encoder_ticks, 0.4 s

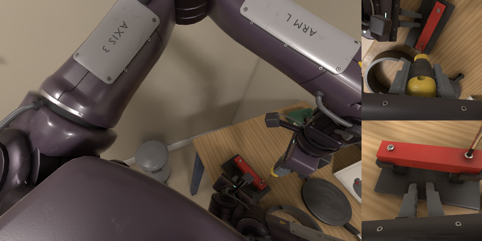R joints 57 24 -116 114 9 -92 -71, 385 -12 884, 73 -7 -68, -10 -100 0, 13. L joints 119 0 -109 97 -67 26 98, 404 -69 1081, 1 0 -100, 100 1 1, 32. Torso joints 805. Base. Camera 112 44 1508, 48 35 -81, 60 -80 0
2699,2318,723,3348,2153,998,1239,13,3407,2045,804,3152,1285,2347,3166,32,805,0,0,2048

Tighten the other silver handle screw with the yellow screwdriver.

2687,2323,730,3340,2152,1011,1231,13,3463,2019,741,3157,1371,2390,2635,0,804,0,0,2048
